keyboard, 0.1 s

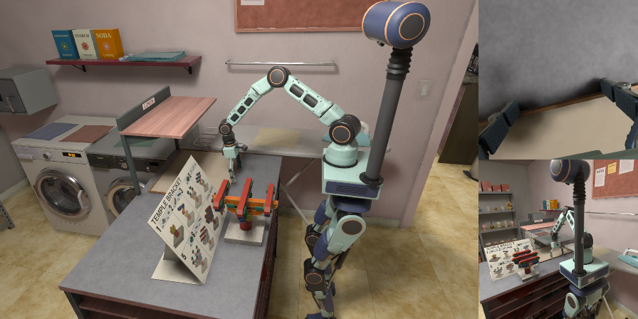R -37 833 1283, 17 99 -4, -21 0 -98, 138. Base. Camera 844, -2 50 87, 100 3 0

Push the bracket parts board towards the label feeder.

-
